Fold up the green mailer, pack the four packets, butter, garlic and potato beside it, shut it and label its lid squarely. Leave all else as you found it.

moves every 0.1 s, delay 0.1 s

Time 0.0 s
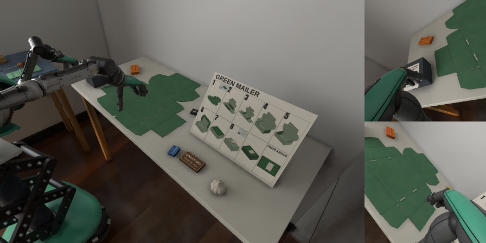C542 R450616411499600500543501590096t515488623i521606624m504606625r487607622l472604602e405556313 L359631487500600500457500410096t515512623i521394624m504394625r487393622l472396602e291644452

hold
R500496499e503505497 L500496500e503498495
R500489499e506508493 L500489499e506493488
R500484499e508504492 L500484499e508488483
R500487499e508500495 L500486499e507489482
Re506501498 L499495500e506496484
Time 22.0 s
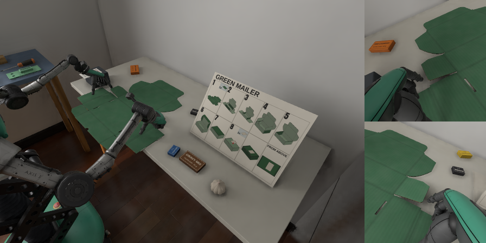C542 R463664424468594514567512574072t515488623i515606624m506543575r490540567l478539560e423634326 L385664501515594468428488432071t515512623i515395624m506457575r490460566l479461560e297640450

R488488511500500499500 L510488489501499500500
R487480513497501494500 L512480487505500503500
R483478515493500490500 L516478483510501507500
R479480519488496485500 L520480480516504511500i503500500
R477485521486492482500i503499501 L522485478519508514500
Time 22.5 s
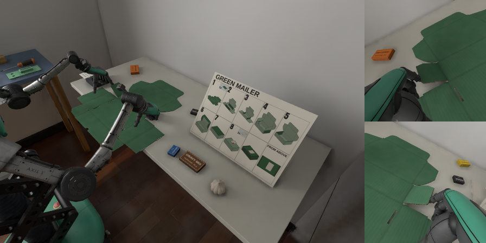C542 R457654431482598506568508573072t515488623i513607623m506543575r490540567l478539560e425632333 L392654495507598482428492431072t515512623i512394623m506457575r490460566l479461560e302639451

R477493524490485486500 L524493477513515511500
R479499524495479493500i502499501 L525499478506521505500i502500501
R481509523499476498500 L523509480501524501500
R483518521501476500500 L521518483500524499500
R488526516501480501500 L516526489499521498500
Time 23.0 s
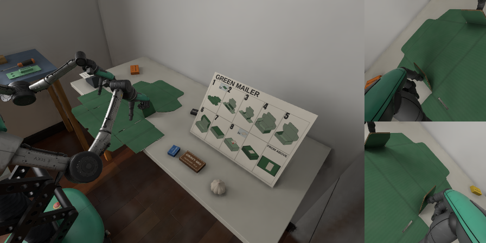C542 R446657442496600495539507592071t515488623i516604624m506543575r490540567l478539560e425630342 L403656485495600495409493459072t515512623i516394624m506457575r490460566l479461560e309636452

R494525509501485501500i501502499 L510526494499516498500
R500501498502493499500 L498501500501507498500
R503472489504499497500i500503499 L489471503503500497500
R504454483505502496500i500504498 L483453504505498495500
R503454482505502495500i499504499 L482454503505498495500i499500500
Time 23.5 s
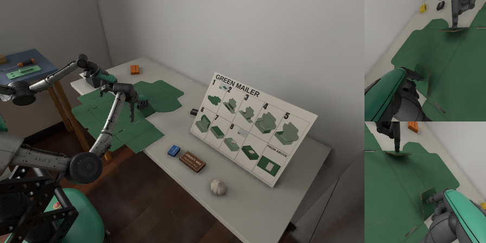C542 R446652441499600499527501596071t515488623i516604624m506543575r490540567l478539560e426630339 L402652485499600499405499470072t515512623i517394624m506457575r490460566l479461560e306636453

R502470488504501496500i499502499 L488471502503499497500
L496489501501500499500
L500499501
hold
hold
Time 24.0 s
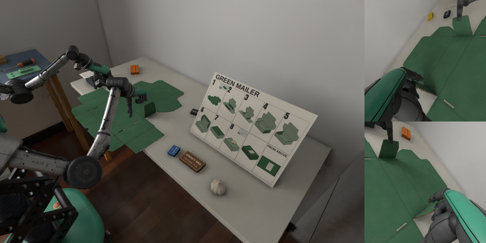C542 R447645438503600503528497596072t515488623i515606623m506543575r490540567l478539560e428629336 L399644486502600502405503470072t515512623i516394624m506457575r490460566l479461560e304635454

hold
L500500500
R501500501 L501501501
hold
hold
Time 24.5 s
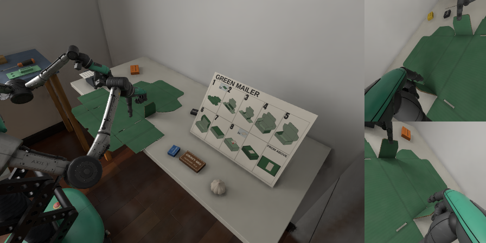C542 R447645438503600503528497596072t515488623i515606623m506543575r490540567l478539560e428629336 L400645486502600502405503470072t515512623i516394624m506457575r490460566l479461560e304635454

hold
hold
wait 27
B495500499
B484501497
B471503496
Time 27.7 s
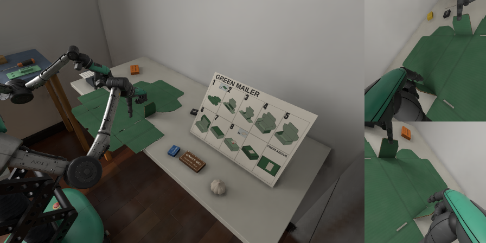C542 R446646437502600502529497596072t515488623i515606623m506543575r490540567l478539560e426629334 L399646484502600502405502470072t515512623i516394624m506457575r490460566l479461560e302635452

B465504496
B470503496
B485502498
hold
hold
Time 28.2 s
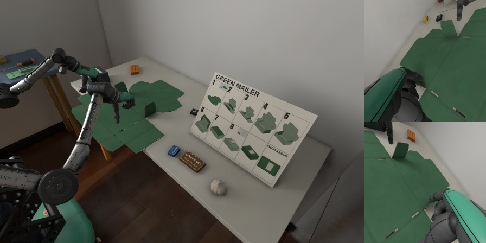C542 R437644427503600503529496595072t515488623i515606623m506543575r490540567l478539560e416629326 L390644475503600503404503471072t515512623i516394624m506457575r490460566l479461560e294635445

hold
hold
hold
hold
hold
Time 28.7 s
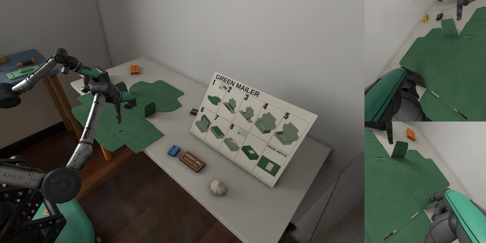C542 R437644427503600503529496596072t515488623i515606623m506543575r490540567l478539560e417629326 L390644475502600502404503471072t515512623i516394624m506457575r490460566l479461560e295635445

hold
hold
hold
hold
hold
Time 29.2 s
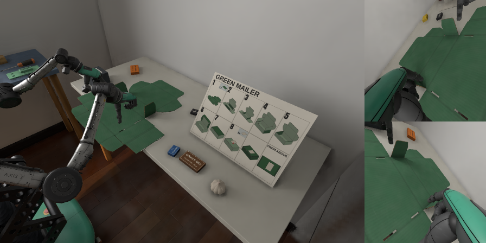C542 R437645428503600503529497596072t515488623i515606623m506543575r490540567l478539560e417629326 L390644476502600502404503471072t515512623i516394624m506457575r490460566l479461560e295635445

hold
hold
hold
hold
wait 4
R505492523500483499500 L493497494504502496500
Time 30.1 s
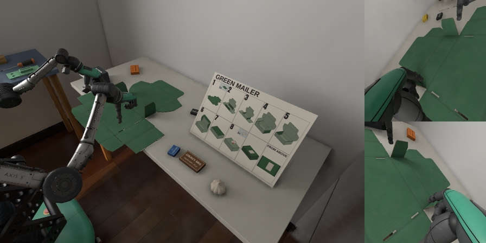C542 R438645428503600503529497596072t515488623i515606623m506543575r490540567l478539560e417629326 L391645476502600502404503471072t515512623i516394624m506457575r490460566l479461560e295635445

R509484544500467498500 L486495487507504493500
R508481547500466498500 L479498478508506493500
R506486536500474498500 L475503469507506495500
R503492519501485499500 L470509456505507496500
R501496507501493500500 L466514446504507498500
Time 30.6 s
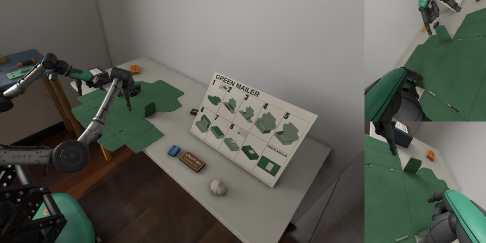C542 R441639446504600503484498599072t515488623i515606623m506543575r490540567l478539560e418616347 L382644465513598514403516480072t515512623i516394624m506457575r490460566l479461560e277642440

R498501501501496500500 L465519441504507499500
R494506503501493499500 L466522441504506499500
R486519507500485498500 L470528444503505498500
R478530511500475497500 L475534447504504497500
R471540514500466497500 L480539449504502496500
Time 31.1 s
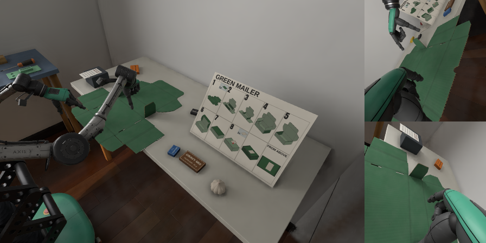C542 R437644448505600504466497594072t515488623i515606623m506543575r490540567l478539560e416617351 L365656436519596520403521491072t515512623i516394624m506457575r490460566l479461560e251644424

R468542515500464497500 L484538452504501495500
R478528510500476497500 L490525469503500497500
R492510503500490498500
R500500500 L500501499500500500500
hold
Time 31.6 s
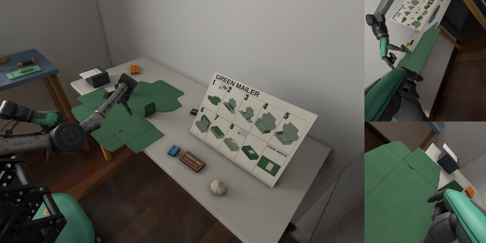C542 R427657453507600506431500572072t515488623i515606623m506543575r490540567l478539560e411616359 L360668420524594525404526493072t515512623i516394624m506457575r490460566l479461560e241644411

hold
hold
hold
R501500500
L500500501
hold
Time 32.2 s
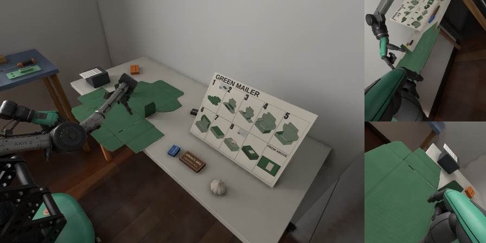C542 R427657453506600506431500572072t515488623i515606623m506543575r490540567l478539560e411616359 L360669421524594524404526493072t515512623i516394624m506457575r490460566l479461560e241643411

hold
hold
R500500500
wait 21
Li501500500m499499508r500500502
Li503500500m498490530r500502517l501503508
Li505500500m498462546r498482545l500494533
Lm498441539r497444551l496465547
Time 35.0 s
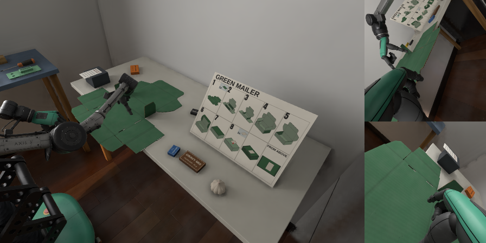C542 R427657453506600506431500572072t515488623i515606623m506543575r490540567l478539560e411616359 L360669421524594524404526493073t515512623i518395624m505453596r490463578l479464566e241643412

Lm500449518r498439535l491436532
Lm500477502r500454509l494446510
Lm500491499r500481498
Lr500491498l500489495
Ll500493496
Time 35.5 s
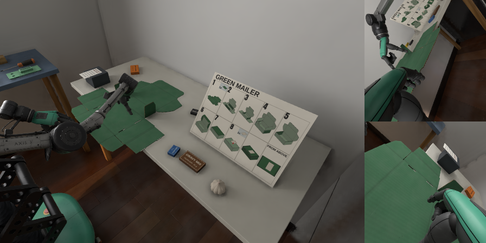C542 R427657453506600506431500572072t515488623i515606623m506543575r490540567l478539560e411616359 L360669421524594524404526494096t515512623i521395624m504396625r488396622l472401605e241643412

hold
hold
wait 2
Ri502500500m499501511r500500503l501500501
Ri504500501m498512532r499502525l502497513
Ri505500501m498542547r497527550l499509537
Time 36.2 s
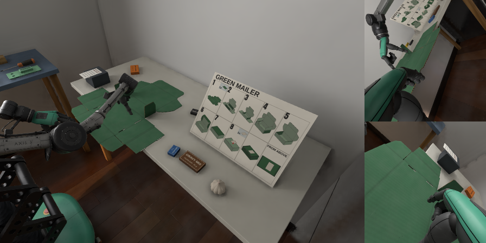C542 R427657453506600506431500572072t515488623i516606623m506543582r490539569l479539561e411616359 L360669421524594524404526493096t515512623i521395624m504394625r488393622l473398604e241643412

Ri504500501m499554537r497560549l493541546
Rm500544516r499558527l491562528
Rm500526502r500534506l494548506
Rm500512499r500515498l499527493
Rr500509498l501512494
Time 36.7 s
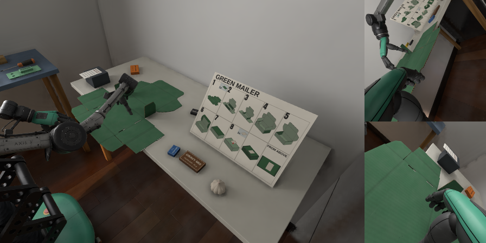C542 R427657453506600506431500572096t515488623i521606624m504602626r488600623l471595607e411615359 L360669421524594524404526493096t515512623i521395624m504394625r488393622l473398604e241643412

R499509500
R497525499499500500500m500501500
R497533499498500498500
R498529500497500497500
R499519500497500497500 L501510501503500497500
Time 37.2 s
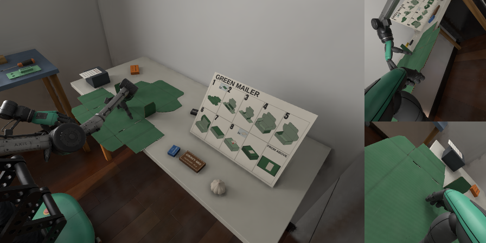C542 R426666453508600506431501572096t515488623i521606624m504606624r488607621l473602603e409618360 L360669421524594524404526494096t515512623i521395624m504394625r488393622l473398604e241643412

R500519498 L504528505508500492500
L509534511510500490500
Rm500501503 L515524516508500492500
L517502518505500495500
L514478514501500498500
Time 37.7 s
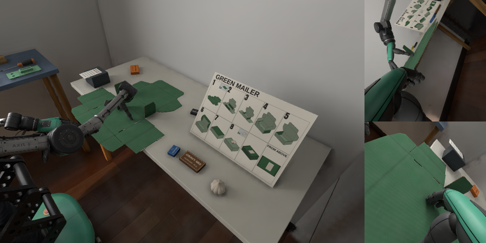C542 R426666453508599508431500572096t515487623i521606624m504606623r488607621l473602603e409618359 L364679425535586536408538497096t515512623i521395624m504394625r488393622l473398604e241644406

Rm501500503 L512464513498500502500
Rm502499503 L515459517494499506500r497493498
Rt502500500i501499500m503499503 L520462522491499510500
Rm504496503 L524466525488500513500r496489497
Rm505496503 L527475529486500514500r495488496
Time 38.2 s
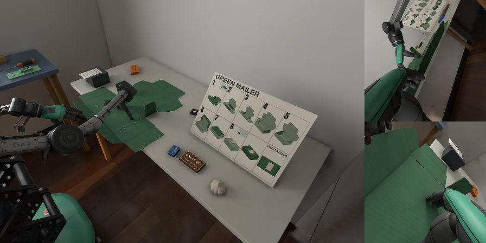C542 R426666454508599508431499573096t514488623i521607624m500610624r487607621l473602603e409618359 L371662432528592529405530494096t515512623i521395624m504394625r490399623l473398604e256647422

Rt503500500m505495503 L530484532485500514500r496490497
Ri500498500m506494503 L530496532485500514500r496492497l499498499
Ri500497501m506493504 L528507529486500514500l499497499
Rt503500500i500496501m507492503 L522516524487499513500
Ri500493502m507491503l499502499 L516520518489499511500r498496499
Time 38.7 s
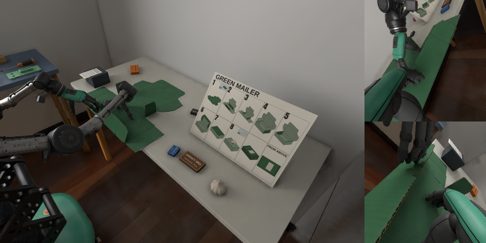C542 R426666454508599509431499573096t515488623i522605624m501610625r488607621l473602603e409618359 L384658445505600505401505491096t515512623i521395624m504394625r487391620l472396603e283645435

L504513507r497495500
Ri500492503m508490503 L491499494501500501500r494491499e492504495
R501518498493498498500i500491503m508490503 L482490484505500497500r494494500
R500518496t501502500m508490503 L478487478506500495500r496497500
Rm507489503 L478493478505500497500
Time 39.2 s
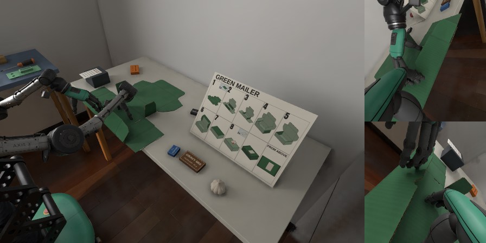C542 R426666454507599509431499573096t518487622i522602626m503609625r488607621l472604602e409618359 L381655442506600505401507490096t515512623i521395624m504394625r485389621l472395602e277646433

Rt499504501 L483499482503500498500r500499500
Ri498493501m507489502 L486502487
Rt500504501m507489502 L487504491500500500500
Rt499504500 L480506499r502501500
Rm507489502 L468507510500501500500r502505501
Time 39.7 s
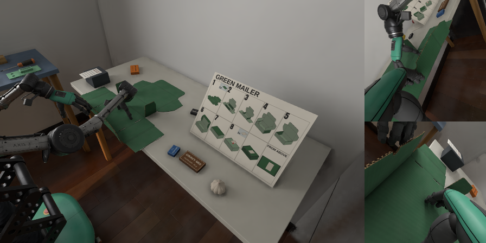C542 R426666454507599509431499573096t517489623i521601625m504607625r488607621l472604602e409618359 L372655435510599510401511490096t515512623i521395624m504394625r485388621l472395602e266647429

Rt498503501i498492502 L459507522500502501500r502505501
R501519495t499503501m507488502 L457506532500503501500
Rt499503501i499492502 L459505537500504501500e452472502
Ri499492502m505489502 L460504539501504501500e458472499
Rt499502500 L470503531501503501500
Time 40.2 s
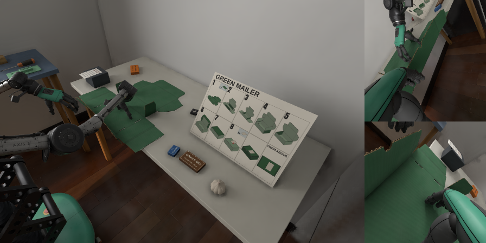C542 R426666454507599508431499573096t516490623i520600626m506606625r488607621l472604602e408618360 L350658448511599510401511495096t515512623i521395624m504394625r487393622l472395602e240634430

Ri499492501 L486502516500502501500
Ri499493501 L498501505
Rt500502501i500494501m503490502
hold
hold
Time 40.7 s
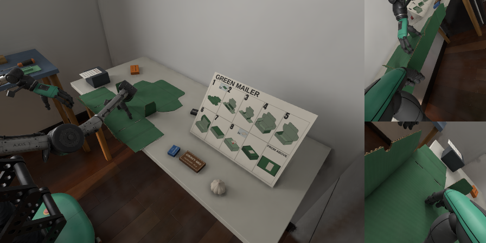C542 R426666454507599508431499572096t515491623i520600626m506606625r488607621l472604602e408618360 L344658454510599510401511498096t515512623i521395624m504394625r487393622l472395602e236631429

Rm502490502
Rt500501500i500493502 L503503502
hold
Rm501491503 L503502502
Ri501493501m501491502
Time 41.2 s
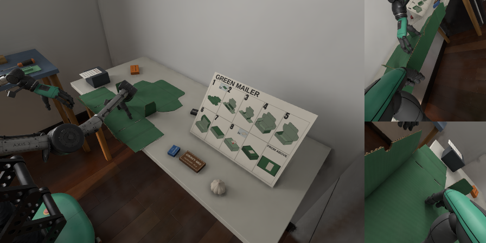C542 R426666454507599508431499572096t515491623i520599626m506606625r488607621l472604602e408618360 L344659454510599510401510498096t515512623i521395624m504394625r487393622l472395602e237631430

Ri501494501
Ri501495501
Rm501491502
Ri502495501
Rm500491503
hold
Rt501501500i502494501
hold
Ri502493502m500491502
Ri502492502m499491502
hold
Ri503492502
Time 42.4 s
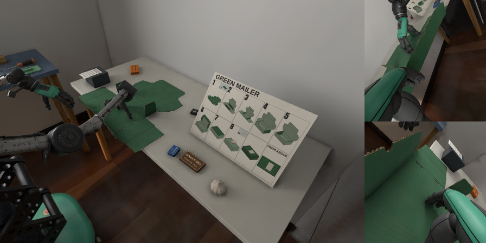C542 R426666454507599508431499572096t515491623i520600626m505606625r488607621l472604602e408618360 L344659454510599510401510498096t515512623i521395624m504394625r487393622l472395602e237631430

hold
Ri503492502m499492502
Rt502501500
hold
hold
Ri504492502
Rm498492503
hold
Rm498492502
Ri504493501
Ri504494501m498492502
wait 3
Ri504493502
Rm497493502
hold
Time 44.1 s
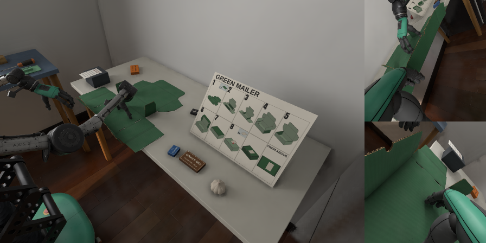C542 R426666454507599508431499572096t515491622i521600626m505606626r488607621l472604602e408618360 L344659454510599510401510498096t515512623i521395624m504394625r487393622l472395602e237631430

hold
hold
Rm497493501
Ri504494501
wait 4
Rm499494502
Ri503492502m500494502
hold
Rt502500500i503491502m500495501
hold
hold
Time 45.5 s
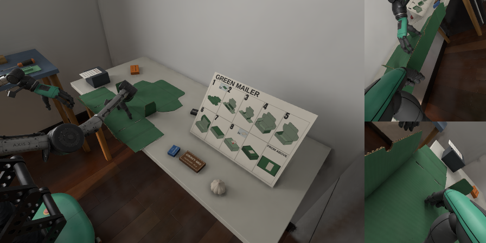C542 R426666454507599508431499572096t516491622i522600626m503605625r488607621l472604602e408618360 L344659454510599510401510498096t515512623i521395624m504394625r487393622l472395602e237631430

Rm501495502
hold
Rm501496502
Ri502491502
Rm501496501
L504499513500499500500
L508496530499497500500
Ri501491502m501497501 L513494540499495500500
L518493541499495500500i500501501m500501500
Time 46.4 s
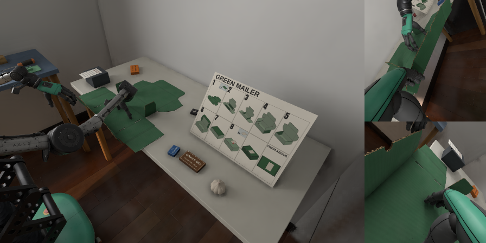C542 R426666454507599508431499572096t516492622i522600626m503606625r488607621l472604602e409618360 L347657464510599510401511494096t515512623i521395624m504394625r487394622l472395602e241631434

L525492533499493499500t500498501m500502500r500502500l500502501
L534491523499491499500t500499500i500503501m500501500r500500499l500501500
Rm502497501 L540493509499487499500t500495501i500505501m500504500r500504500l500503502
L543495496499484498500t500494502i500504501m500502500r500508500l500505503
L541497484499482498500t500481504i500510502m500506500r500509500l500506504
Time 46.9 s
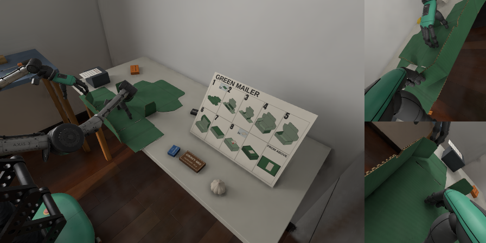C542 R426666454507599508431499572096t516492622i522600626m503606625r488607621l472604602e409618360 L364653472510599509404512474093t515508624i520401626m504399625r487398622l472399604e260636442

Rt501500500 L539499477498481498500t501466503i500517502m500510500r500506500l500505503
L533500475498483498500t501468501i500516501m500510500r500503500
Ri500491501m502498501 L527503478499486498500t502465495i500517500m500510500r500502500l500502501
L521504484499490499500t501485496i501508499r500504500l501503501
Ri500491502 L517504489499493499500t499510498i501505498m500515500r500520500l501513503
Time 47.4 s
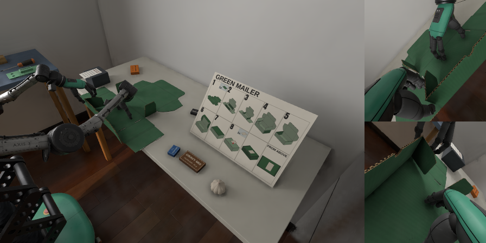C542 R426666454507599508431499572096t516492622i521601625m503606625r488607621l472604602e409618360 L379652461510599510415513449033t516466625i520424627m504413625r487406622l472405607e277644437

Ri500490502m503498501 L515503492500495499500t499517499i501504497r500517500l500518502
L513504493500497500500i501505498m500505500r500508500l499508501
Ri500491502 L511503494500497500500t500504500i501501500m500500499r500496500l500501500
L509503494t500502500i500498501m500505500r500501500l500503500
L507503493499498500500t500501500m500511500r500509500l501511500
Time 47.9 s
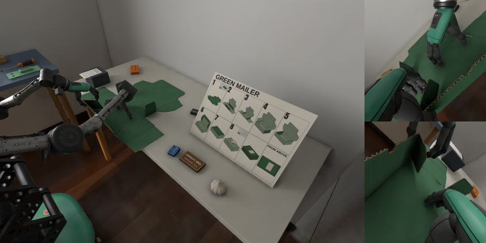C542 R426666454507599508431499572096t516492622i521601625m503606625r488607621l472604602e409618360 L385653457510599511419514443042t515482624i521427625m504424625r487419622l472419610e283646434

Ri499491502 L507503493499498500500m500508500r500512500
L505503498499497500500t501485498i500508499m500499499l500505500
Rm504498501 L503502504499496500500t503470492i500516496m500499498
Rt500500501 L501502510499496500500t502477495i500512497m500499499
L500501513500495499500t501492498i500505499m500502500r500502500l500502500
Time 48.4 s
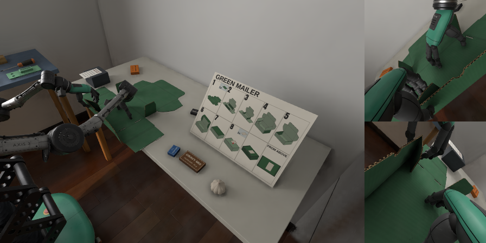C542 R426666454507599508431499572096t516492623i521601626m503606625r488607621l472604602e409618360 L386654456510599509423514438016t516465621i521437623m504430624r487431622l472429610e286646433

L498501515500495499500t499504501i500498501m500500501r500501500l500501500
Rt501500500 L496502516499494500500t498507502i500497501m500501500r500501500l500501500
L494502517499493500500t498506502i500496501m500499500r500499500
L491501518499493500500t499502501i500499501m500501500r500501500
L489498516t499500500i500499500m500499500r500499500l500499500
